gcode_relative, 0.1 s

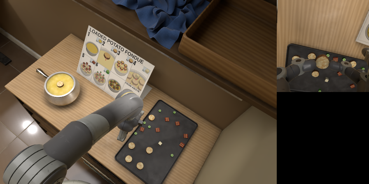R 539 137 925, 5 2 -100, 88 48 5, 26, tips 0 -27 158, 30 100 173, 0 23 160, -30 101 173. Base. Camera 285 -141 1923, 36 35 -87, 79 -61 8

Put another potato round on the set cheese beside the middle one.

G91 G1 X-8.9 Y26.0 Z4.2 A0.0 B0.0 C0.0 S11.7
